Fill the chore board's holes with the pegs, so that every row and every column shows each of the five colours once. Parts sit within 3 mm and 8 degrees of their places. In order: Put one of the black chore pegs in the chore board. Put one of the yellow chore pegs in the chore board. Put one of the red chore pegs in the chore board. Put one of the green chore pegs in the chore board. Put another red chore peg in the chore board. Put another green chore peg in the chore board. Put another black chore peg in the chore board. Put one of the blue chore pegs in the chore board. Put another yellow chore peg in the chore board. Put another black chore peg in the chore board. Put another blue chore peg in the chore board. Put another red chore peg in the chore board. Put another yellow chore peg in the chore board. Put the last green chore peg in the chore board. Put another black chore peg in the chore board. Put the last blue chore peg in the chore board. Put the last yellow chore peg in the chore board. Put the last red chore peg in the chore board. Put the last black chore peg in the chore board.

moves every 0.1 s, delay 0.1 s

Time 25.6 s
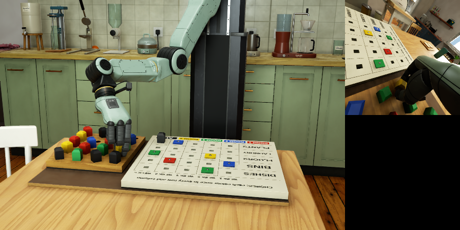C515 R460599543500600498546498411018t519530648i520583650m508552589r487549580e500540631

Rt500503500i500496500
Rt500504500i500495500
Rt500504500i500495500
Rt500504500i500494500
Rt500503500i501494500
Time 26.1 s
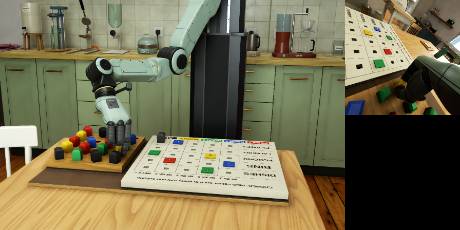C515 R460599543500600498546498411012t519534648i520578650m508552589r487549580e500540631

Rt500499500i500498499
Rt501505499i501494498m500500499r500500499
Rt501512497i502489496m500500496r500500496
Rt501516496i502486496
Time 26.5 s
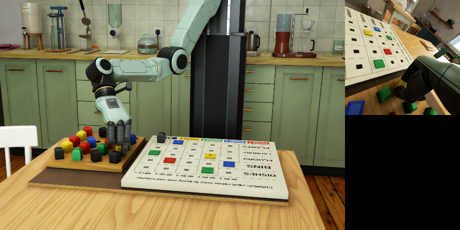C515 R460599543500600498546498411010t520534649i521575650m508552589r487549579e500540631

Rm500500496r500500496
R500497500t502515496i502486496m500500496r500500497
R500492500m500500496r500500497
R500485500m500500496r500501497
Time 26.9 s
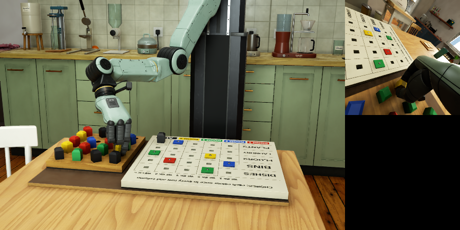C515 R460598543500600498546498411009t519536648i521575650m508553583r487549574e500540631

R500477500m500500496r500501497
R506472503500502500500
R516473508500505499500m500500497r500501497
R525478513500507499500
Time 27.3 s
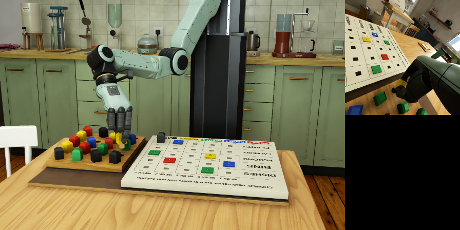C515 R462587544500600498544498410009t519536648i521575650m508553579r487550571e501541631

R533487516500510500500m500501498r500501497
R540496519500512500500
R543500521500513499500
R543500522500514499500
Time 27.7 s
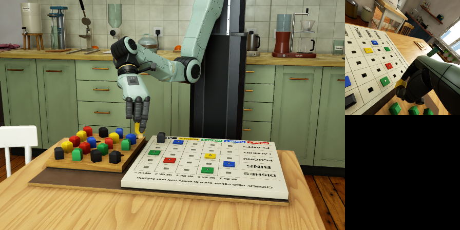C515 R477582551500600497529497404009t519536648i521575650m508554576r486551567e514551641

R543501522500513499500
R544501521500513499500
R544501521500513500500
R543500521500513500500
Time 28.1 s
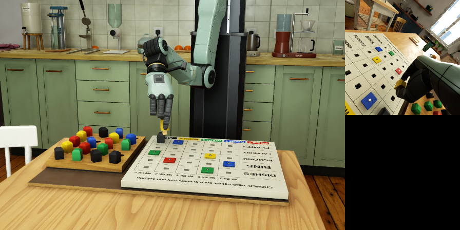C515 R496582561500600497508497400009t519536648i521575650m508554576r486551567e530559657

R543501521500513499500
R541504521500513499500
R535513518500511499500
R526522513500508500500
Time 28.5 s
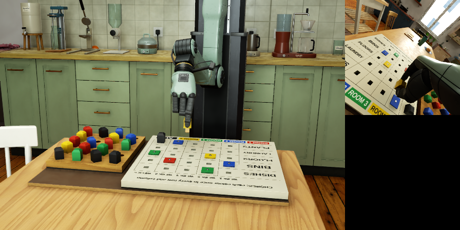C515 R515584570499600496488496401009t519536648i521575650m508554576r486551567e543562674

R514523507500504500500
R504519502
R500511500
hold
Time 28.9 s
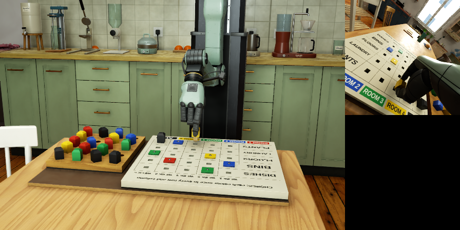C515 R520593572499600496482496402009t519536648i521575650m508554576r487551567e546562683

R500501500
hold
hold
hold
R499501499502500499500
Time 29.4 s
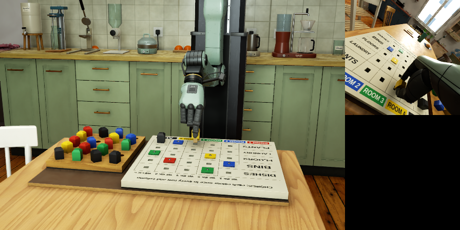C515 R520593572499600496483496402009t519536648i521575650m508554576r487551567e546562684

R499502498504501498500
R499503497504501499500
R500504498
R500504500
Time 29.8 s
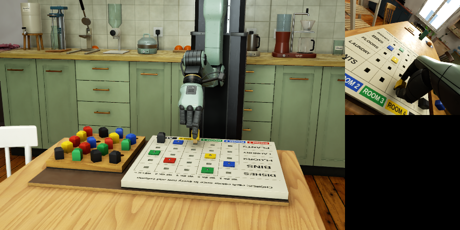C515 R520594572501600501482501402009t519536648i521575650m508554576r486551567e545562681

R500504501
R500504500
R500504500
R500505500
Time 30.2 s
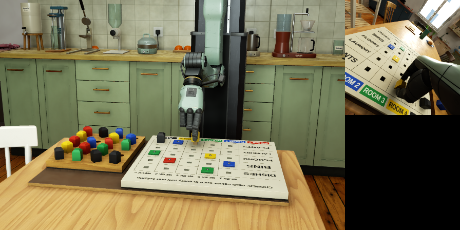C515 R520596572501600501482501402009t519536648i521575650m508554576r487551567e545562681

R500505500
R500504500
R500504500
R500503500
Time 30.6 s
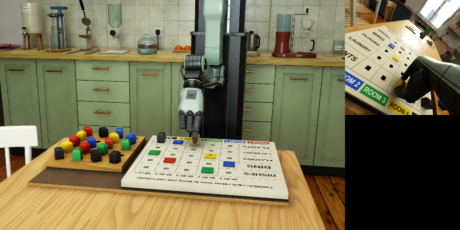C515 R520598572501600501482501402009t519536648i521575650m508554576r487551567e545562681

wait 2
R500501500t502508498i501493498
Rt500499500i500499500
Ri500501500
hold
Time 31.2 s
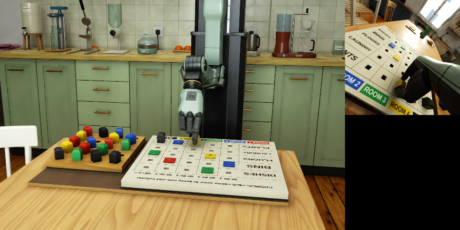C515 R520599572501600501482501402011t519534648i521575650m508554576r487551567e545562682

Rt500499500i500501500
Ri500501500
Rt500496500i499504500
Rt500496500
Rt500498500i499504500m500500502r500499503
Ri500502500m500499506r500499506
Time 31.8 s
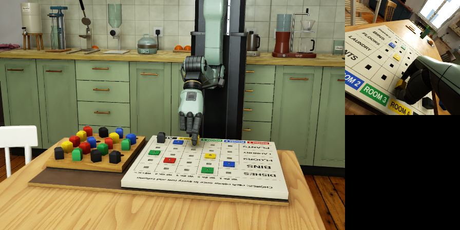C515 R520599572501600501482501402018t519530648i520580650m508554576r487551567e545562682

R500497500m500500507r500497508
R500493500m500497506r500498508
R500486500m500498505r500499506
R500479500m500499504
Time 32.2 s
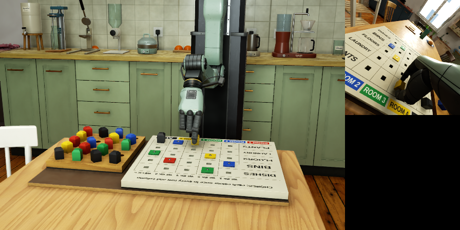C515 R520597572501600501482501402017t519530648i520582650m509551584r487548577e545562681

R489477498500499500500
R469482495500495500500m499501502r500500501
R455489492500493499500m499501502
R449495491500492500500
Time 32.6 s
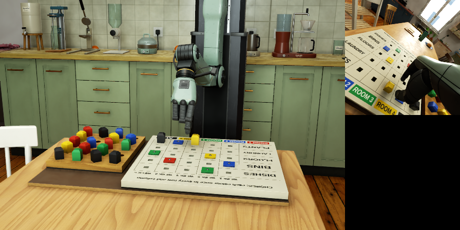C515 R511588570501600500486501401017t519530648i520582650m508551588r487548579e544562676

R447499491500492500500m500501502
R448500492499492500500
R448500492499492501500
R448500492500492501500
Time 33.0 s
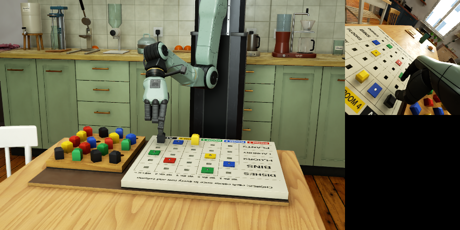C515 R488588567501600500499500400018t519530648i520582650m508552589r487548580e534560662

R448499491499492501500
R448500491499492501500
R449500491500492501500
R450501492499492501500
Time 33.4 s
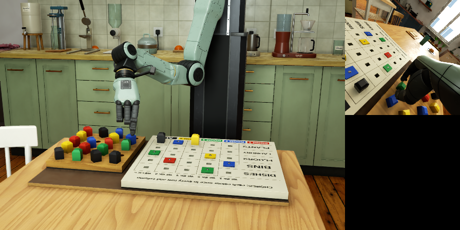C515 R464588563501600499512499401018t519530648i520582650m508552590r487548580e518555651

R458503493499494501500
R472504495500496501500
R486504498500498501500
R495503499
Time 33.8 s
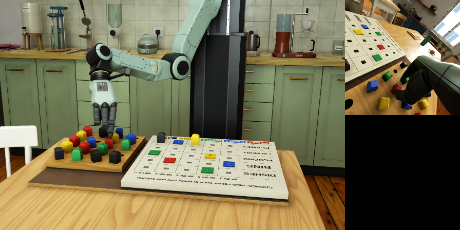C515 R448589560501600499521499402018t519530648i520582650m508552590r487548580e503548643

hold
R501501500
R501501500500500500500
hold
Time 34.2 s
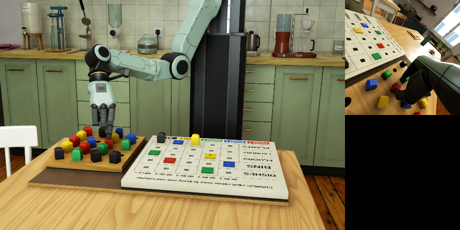C515 R448590560500600499521499402018t519530648i520582650m508552590r487548580e502547643

hold
R500508500
R500516500
R500519500
R500518500
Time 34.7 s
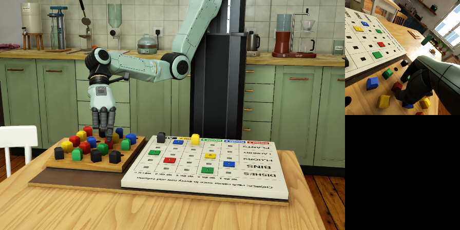C515 R448594560500600499521499402018t519530648i520582650m508552590r487548580e503547643

R500511500
hold
hold
Rt500501500i500498500
Rt500505500i500495500
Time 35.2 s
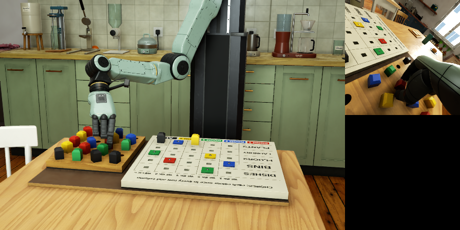C515 R448599560500600499521499402018t519530648i520582650m508552590r487548580e503548643

Ri500495500
Rt500504500i500495500
Rt500504500i500495500
Rt500501499i500497499
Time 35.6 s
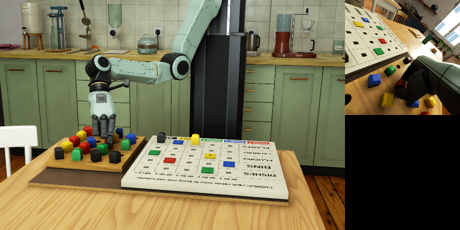C515 R448599560500600499521499402011t519535649i520577650m508552590r487548580e503548643

Rt501507498i501492497m500500498r500501498
Rt501513497i502487496m500499496r500500496
R501499500t501515496i502487496
R501495500i502487496m500500496r500500497
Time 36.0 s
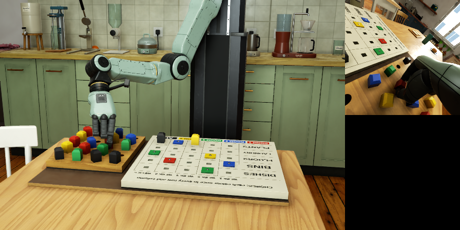C515 R448599560500600499521499402009t519535648i521575650m508552588r487549578e503548643

R500490500t502515496i502486496m500500496r500500497
R499480500t502514496m500500496r500500497
R502473501m500500496r500501497
R516470502500502500500m500500496r500501497
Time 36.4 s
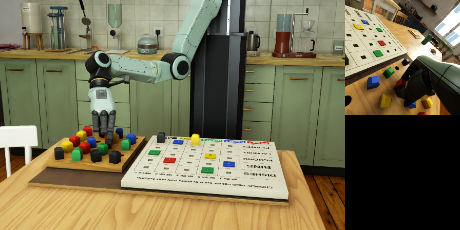C515 R448594560500600499521499402008t519536648i521575650m508552583r487548573e503547643

R533472503500504500500
R546483505500506500500m500500497r500501497
R552494506500507499500
R554500506500506499500m500501498r500501498
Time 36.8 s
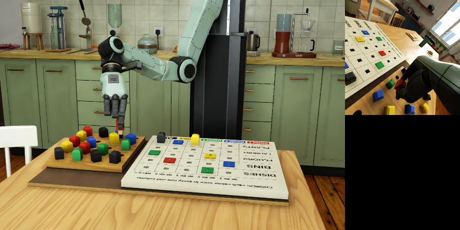C515 R460583562499600498515498401008t519536648i521575650m508552579r487550570e512552647

R553501506500506499500
R553501506500507499500m500502498r500501499
R553500507500507499500
R553500507500506500500
